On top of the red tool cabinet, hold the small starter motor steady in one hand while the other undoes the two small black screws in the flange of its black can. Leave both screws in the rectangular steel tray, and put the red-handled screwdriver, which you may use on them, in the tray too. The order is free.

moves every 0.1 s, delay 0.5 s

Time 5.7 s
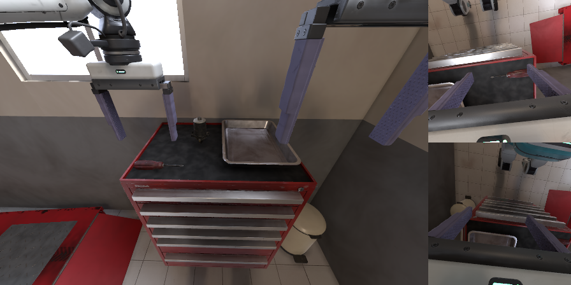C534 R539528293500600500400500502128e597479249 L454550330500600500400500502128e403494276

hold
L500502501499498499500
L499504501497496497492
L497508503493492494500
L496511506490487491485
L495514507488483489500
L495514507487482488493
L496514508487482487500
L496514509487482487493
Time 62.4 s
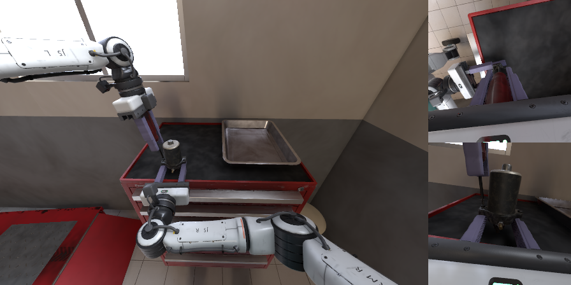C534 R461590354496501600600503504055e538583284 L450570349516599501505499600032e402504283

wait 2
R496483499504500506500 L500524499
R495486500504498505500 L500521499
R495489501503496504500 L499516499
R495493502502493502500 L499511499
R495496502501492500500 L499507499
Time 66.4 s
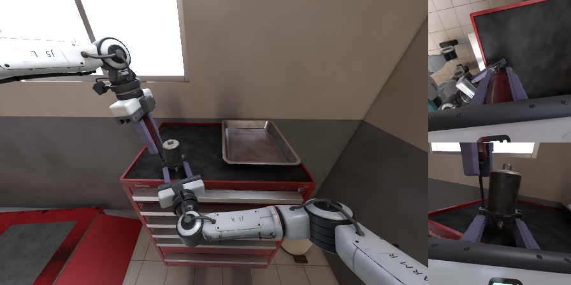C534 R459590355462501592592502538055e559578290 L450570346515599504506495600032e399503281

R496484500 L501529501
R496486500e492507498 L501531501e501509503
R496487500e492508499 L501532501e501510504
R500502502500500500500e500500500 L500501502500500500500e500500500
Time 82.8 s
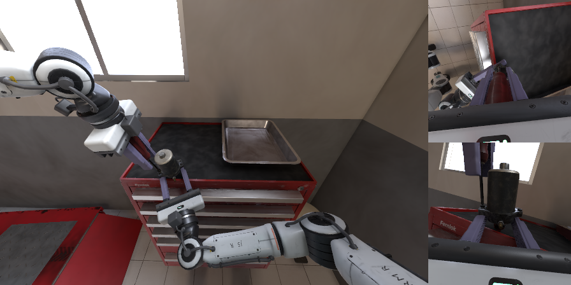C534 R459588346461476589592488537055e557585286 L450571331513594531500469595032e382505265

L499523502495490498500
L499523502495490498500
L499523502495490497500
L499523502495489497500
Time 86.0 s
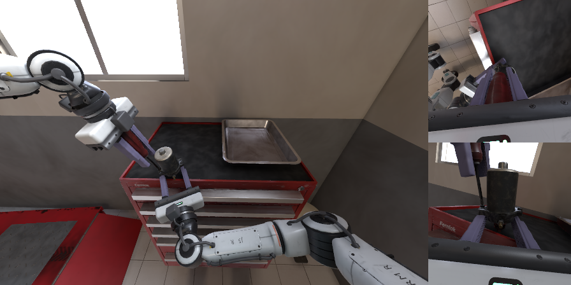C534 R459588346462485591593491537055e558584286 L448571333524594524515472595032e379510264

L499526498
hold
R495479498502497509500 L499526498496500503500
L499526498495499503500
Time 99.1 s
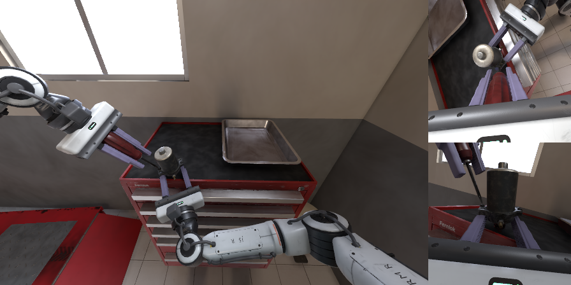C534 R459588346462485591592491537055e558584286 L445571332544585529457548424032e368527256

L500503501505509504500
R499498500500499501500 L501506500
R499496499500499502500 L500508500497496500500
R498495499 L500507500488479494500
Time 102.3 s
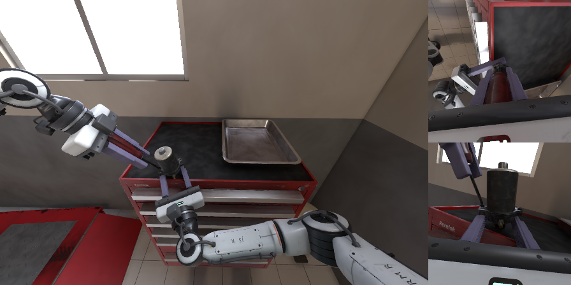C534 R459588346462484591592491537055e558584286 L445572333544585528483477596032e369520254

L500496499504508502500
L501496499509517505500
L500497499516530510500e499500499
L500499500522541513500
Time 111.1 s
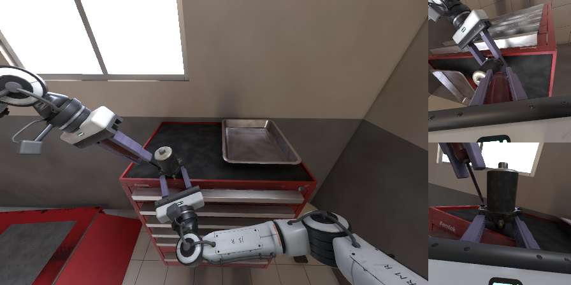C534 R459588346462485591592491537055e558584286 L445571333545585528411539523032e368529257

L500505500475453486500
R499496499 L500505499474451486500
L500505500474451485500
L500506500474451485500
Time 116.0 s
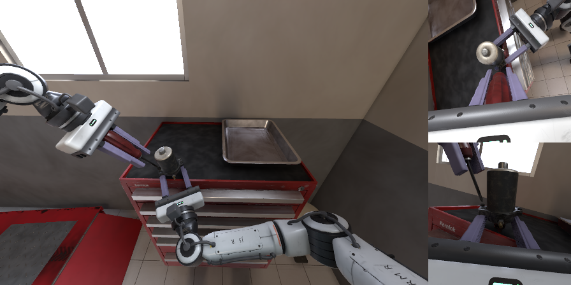C534 R459588346462484591592491537055e558584286 L445570333545585528472543414032e368528256

L500501501523544514500
L500502501514527509500
L500503501
R500498500500499501500e500496502 L501506500500501501500
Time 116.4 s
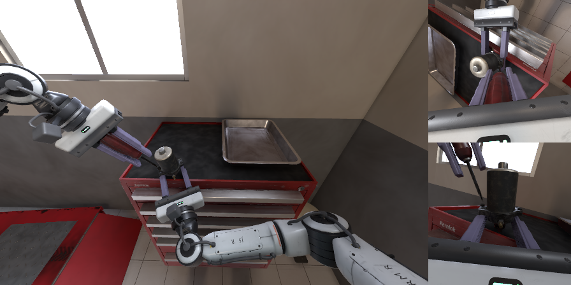C534 R458588346462484591592491537055e558584286 L445570332545585528418552474032e368529257

R499496500 L500508500497497500500
L499507500488480495500
L499507499479461489500
L500506499474453486500
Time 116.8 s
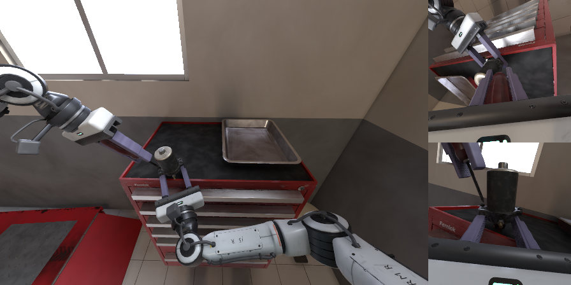C534 R459588346462484591592491537055e558584286 L445570333545585529412536531032e368529257

R499495499501500503500 L500506499473452486500e501495501
R499495500 L500507500473452486500e502493502
L500507499473451486500e501495501
L499507499473451486500e501497501
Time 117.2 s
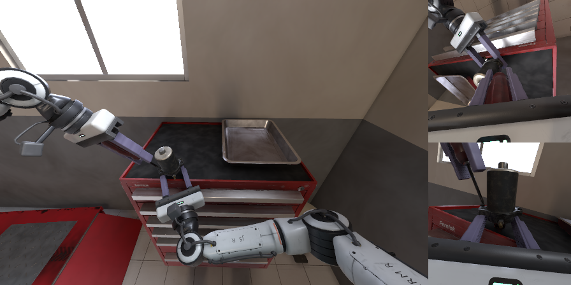C534 R459588346461485591592490538055e558583287 L445571333545585529411544508032e368530257

L499507499473451486500e501497501
L500507499473451486500e502497503
L500507498473451486500e502495502
L500507498473451486500
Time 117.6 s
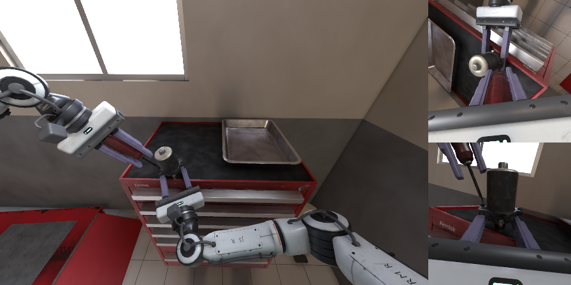C534 R459588346461484591592491538055e558584286 L446571333545585529445551434032e368528257

L500507497473451485500
L500507497473452485500
L500507497472452485500
L500507497472452486500e503493503
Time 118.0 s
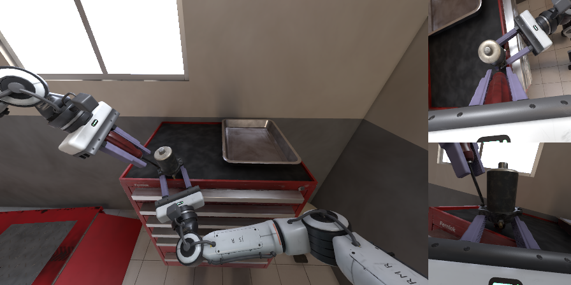C534 R458588346461484591592491538055e558583286 L446571333544585529518524404032e368526256

L500507497472452486500e503491502
L501508497472452485500
L501508497472451485500
R499496500 L501507497472451486500
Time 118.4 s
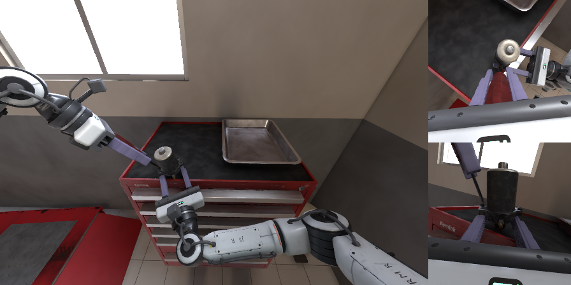C534 R458588346461484591592491538055e558583286 L445571333545584530578480441032e368526256

L501507497472452486500
L501507497473452485500e502493501
L501507497474455486500
L501507496483472492500
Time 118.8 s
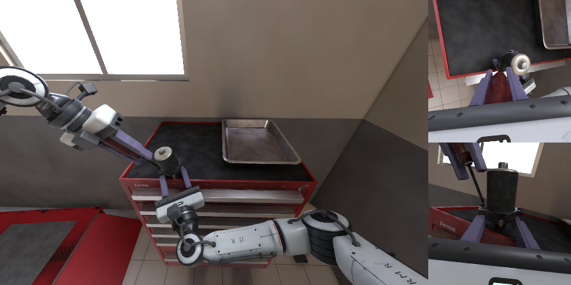C534 R459588346461484591592491538055e558583286 L445571333545585529584449518032e369523255

L501507497492491498500
hold
L501507497497500501500
hold
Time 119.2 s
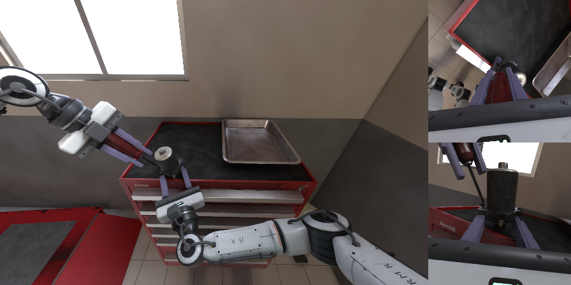C534 R459588346461484591592491538055e558584286 L445571333544585530533454582032e369522255

hold
R500499501499500500500 L501502497498501500500
R500501501 L501499497499502500500
R501502501 L500497498504508503500
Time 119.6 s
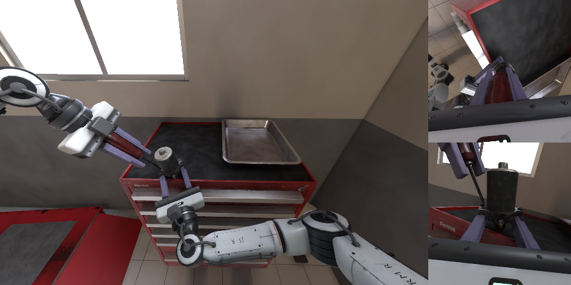C534 R459588346461484591592491538055e558584286 L445571333544585529516461590032e369521255

L500496499509517506500
L500497499516530510500
R501502500500500499500 L500499500521541513500
L500500500524546515500e500502501
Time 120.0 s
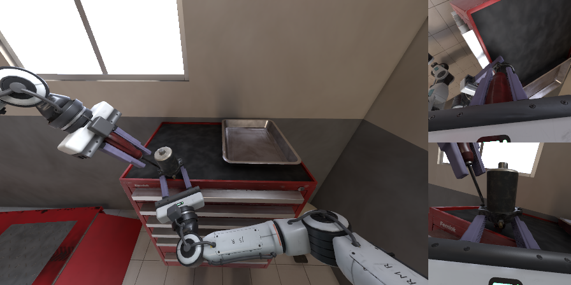C534 R458588346461484591592491538055e558583286 L445571333545585528517461590032e369522255

L500499500525547515500
L500499500525547515500
L500500500525546516500
L500500500525546516500
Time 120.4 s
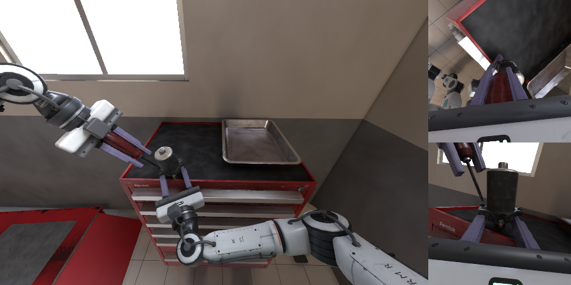C534 R459588346461484591592491538055e558584286 L445570332544585528551450570032e369523255

L500500500524547515500e500501500
L500500500524547515500
L500499500525547515500
L500499500525547516500
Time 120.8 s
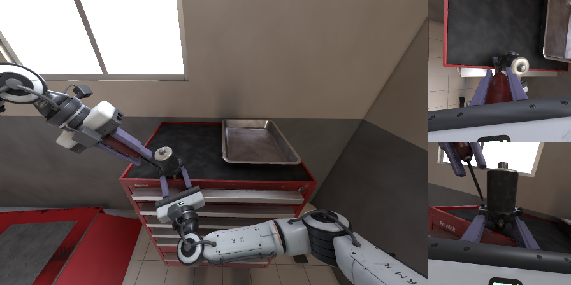C534 R459589346461484591592491538055e558584286 L445570333545585528589454499032e369524256

L500500501524546516500
L500500500524546516500e500502501
L500500500524547515500
L500500500524547515500
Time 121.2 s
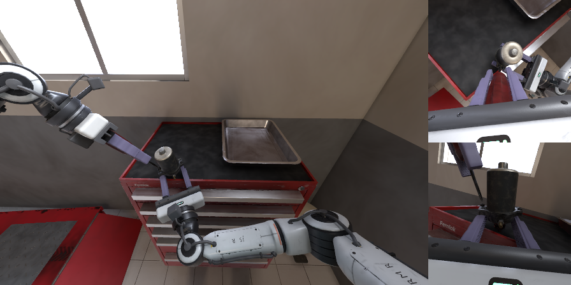C534 R459588346461484591592491538055e559583286 L445570332545585528568488428032e368526256

L500500501524547515500e500502501
L500500500525547516500
L500499500525547516500
L500500500524547516500e500501501
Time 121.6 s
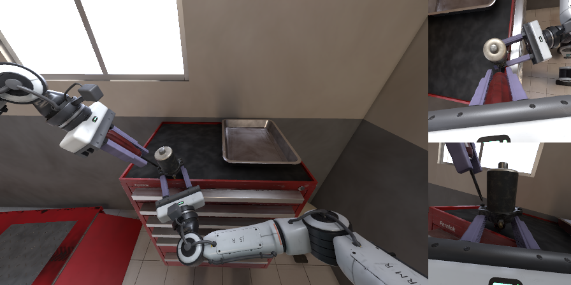C534 R459588346461484591592491538055e559583286 L445570332544585529503530405032e368527256

L500500501524546515500
L500500501525546515500
L500501500523544515500
L500502500514527509500
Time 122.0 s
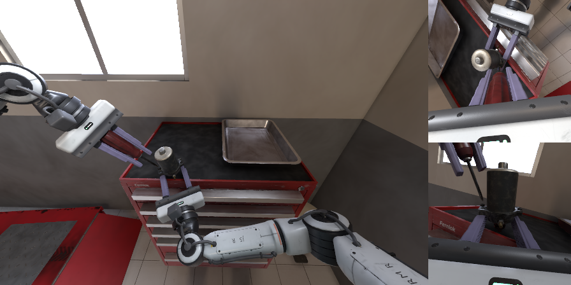C534 R459588346461484591592491538055e559584286 L445570332545585528435552445032e368529257

R500501501 L500503501505509503500
R499499500500500501500 L500506501500502501500
R499496500 L500507501497497500500
R499496500500500501500 L500504500489479495500e501495500
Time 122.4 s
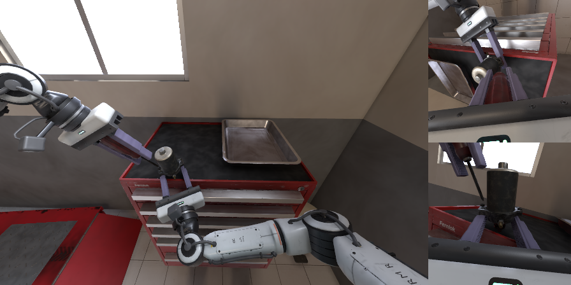C534 R459588346461484591592491538055e559584286 L445570332545585529411540520032e368530257

L500504499480461489500e501495500
L500504499475453486500e501495500
L500504500474451485500
L500504500474451485500
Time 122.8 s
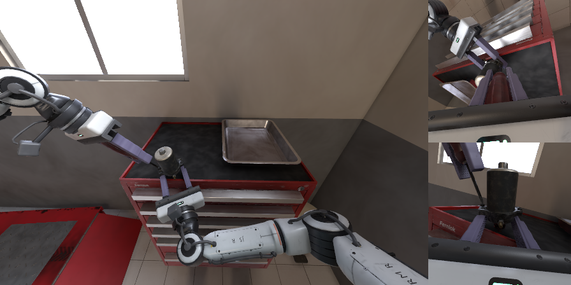C534 R459588346461484591592491538055e558584286 L445572333545585528413533537032e368531258

L500504500474451485500
L500504499474451485500
L500504499474451485500e501495500
L500504499474451485500e501494500
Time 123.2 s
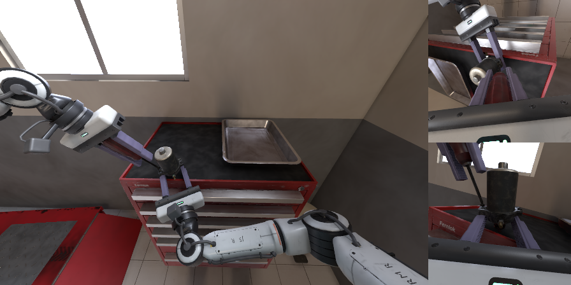C534 R458588346461485591592491538055e558583286 L445572333544585528418551475032e368528257

L500504499474451485500e501495500
R499496499500500502500 L500505499474451485500
L500505499474451485500
L500504499474451486500
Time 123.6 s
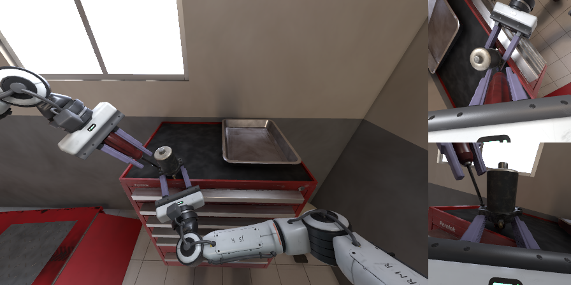C534 R458588346461485591592491538055e558583286 L445571333544585528473542414032e368527257

L501505499474451486500
R500496500 L501505499474451485500e501495500
L500505499474451485500e501495500
L500505498473451485500e502494501
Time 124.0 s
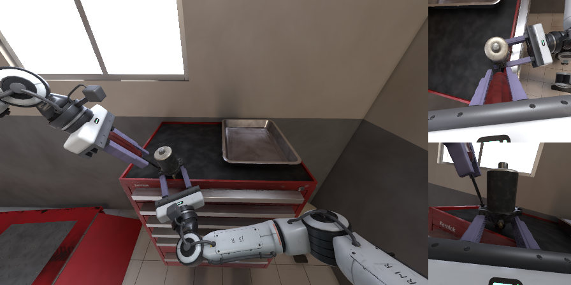C534 R458588346461484591592491538055e558584286 L445571333544585528547505412032e368526256

L501505498473451485500
L501505498474451485500
L501505498474451485500
L501505499473452485500
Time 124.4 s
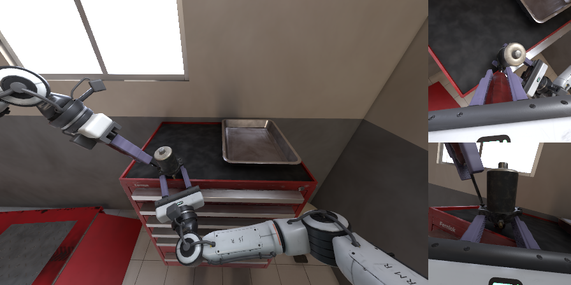C534 R459588346461484591592491538055e558584286 L445571333544585529589464471032e369524256

L501505499475455486500e503493502
L501505499484472492500
L501504498494490498500
hold
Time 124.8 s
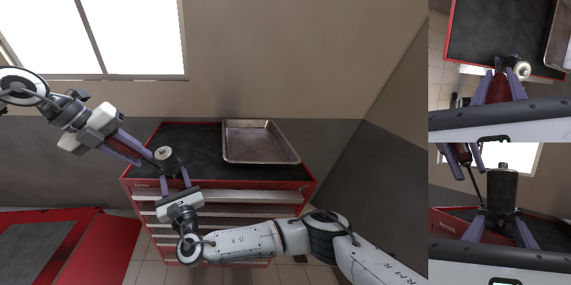C534 R459588346461484591592491538055e558584286 L445571333544585529569447550032e369523255

L501505498498499500500
hold
L501504499
R499500500500500500500 L501501499499500500500
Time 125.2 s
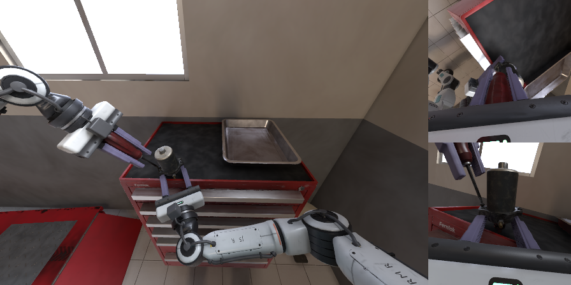C534 R459588346462484591592491538055e558584286 L445571333544585528524459588032e369521255

R500502500499500499500 L501498498501502500500
R501503500 L501496498504508502500
L501495499509517505500
L500497500516530510500
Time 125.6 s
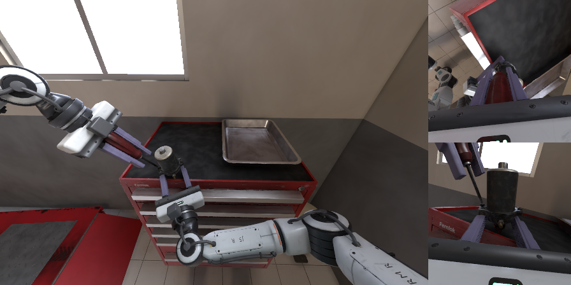C534 R459588346461484591592491538055e558584286 L445571333544585528523459588032e369521255

L499499500521541513500
L500500499523545514500
L500500500524546515500e499501499
L500499500525546515500
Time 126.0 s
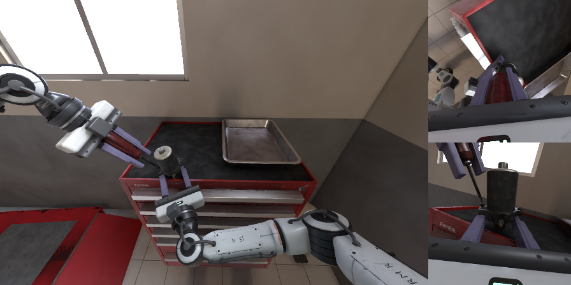C534 R458588346461485591592491538055e558584286 L445570332544585528532456584032e369522255

L500499500525546515500
L500500500524546515500
L500500500524546515500
L500500500524546515500e500500500
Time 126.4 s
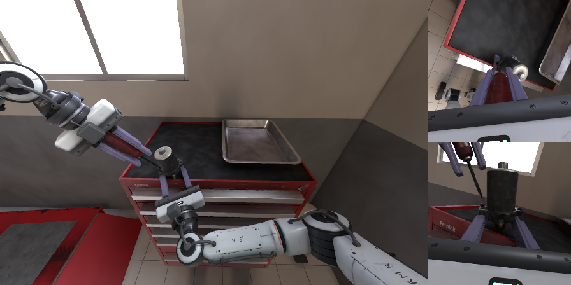C534 R459588346461485591592491538055e558584286 L445570332545585528579448533032e369523255

L500500500524546515500
L500499500525546515500
L500500500524546516500
L500500500524546516500
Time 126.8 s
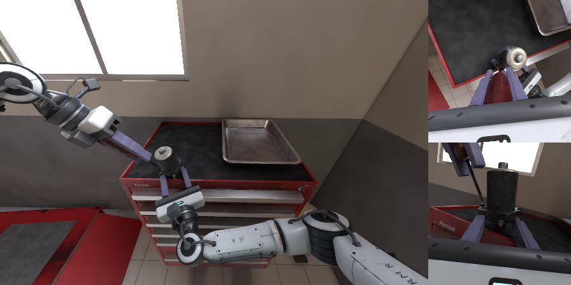C534 R459588346461485591592491538055e559584286 L445570333545585528585470456032e369525256

L500499500524546515500
L500500500524546515500e499501499
L500500500524546515500
L500500500524546515500
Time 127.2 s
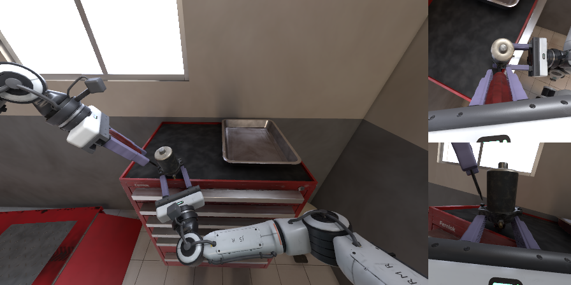C534 R459588346461485591592491538055e558584286 L445570332545585528536512408032e368526256

L500500500524546515500
L500499500524546515500
L500500501524546516500e500499500
L500500501524546516500
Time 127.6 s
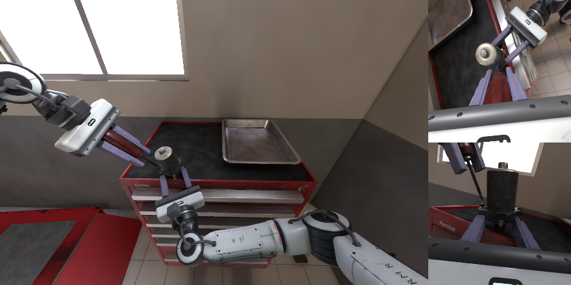C534 R459588346461485591592491538055e559584286 L445570332545585528464546419032e368528257

L500500500523543514500
R500501501 L500501500514526509500
L500500500505509503500
hold
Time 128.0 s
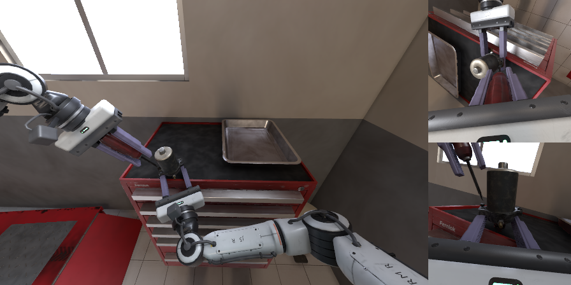C534 R459588346461485591592491538055e558584286 L445570332545585528416551482032e368529257

hold
L499501500492487496500
L499503500485473491500
L500502500484469490500
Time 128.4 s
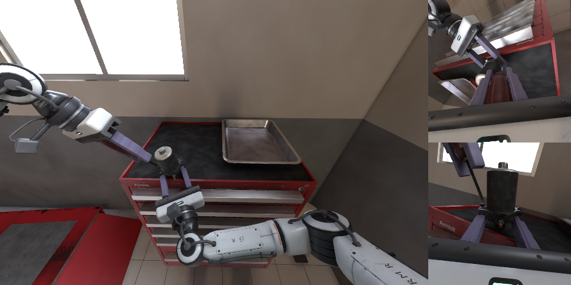C534 R459588346461485591592491538055e558584286 L445570333544585528413533537032e368530257

L500501500485472491500
L500501501491482494500
L500504501
R500498500500500501500 L500506500499499500500
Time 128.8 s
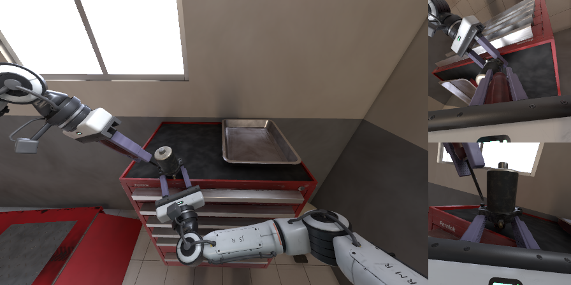C534 R459588346461485591592491538055e558584286 L445570332545585528411539523032e368530257

R499496500501499502500 L500507500497497500500
R499495500 L500507500488480495500e501495501
R499495500500500502500 L500507500479462489500
L500507500475454487500
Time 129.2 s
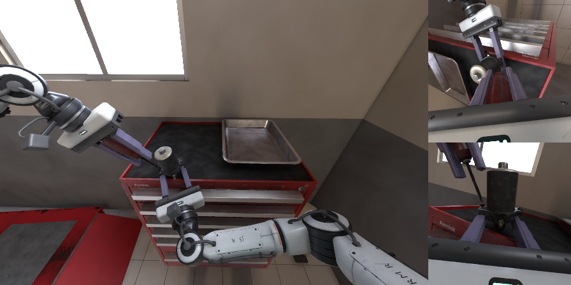C534 R459588346461485591592491538055e558584286 L445571333545585528415550485032e368530257

L500507500473452486500
L500507500473451486500
L500507499474451486500e502494501
L500507499474452486500
